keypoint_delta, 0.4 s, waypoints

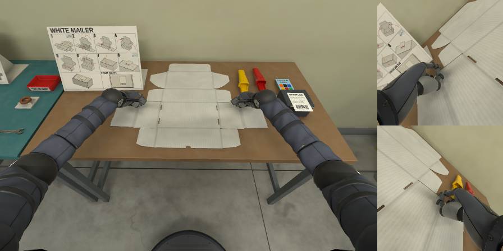R 250 611 577, -1 99 11, -6 -11 99, 0, tips 33 78 95, 28 106 124, 6 40 64, -10 38 58, -22 37 54. L -249 612 582, 1 99 10, -8 10 -99, 0, tips 33 -78 94, 29 -110 121, 6 -40 64, -10 -38 59, -22 -37 55. Base. Head 0 52. Camera 1420, 0 79 62, 100 0 0

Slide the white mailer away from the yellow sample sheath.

R500510499t500500500i501504498m500500499r500500500l500500500 L500510500500500501500500501t500499500i500500500m500500500r500500500l500500500 B500500500 E501499
